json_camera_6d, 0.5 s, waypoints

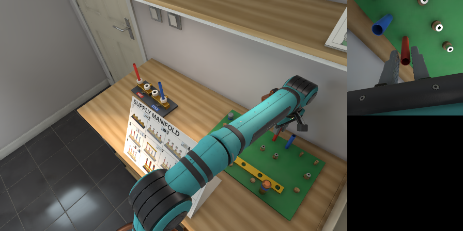R 432 59 835, 12 61 78, -92 37 -15, 22. Base. Camera 833, -13 -61 -78
{"arm": {"position": [0.432, 0.059, 0.835], "rotation": [0.377, 0.698, -0.608, -0.918, 0.369, -0.147], "gripper": 0.022}, "base": [0.000, 0.000, 0.000]}

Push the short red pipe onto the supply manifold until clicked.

{"arm": {"position": [0.432, 0.059, 0.835], "rotation": [0.377, 0.698, -0.609, -0.917, 0.373, -0.141], "gripper": 0.008}, "base": [0.000, 0.000, 0.000]}
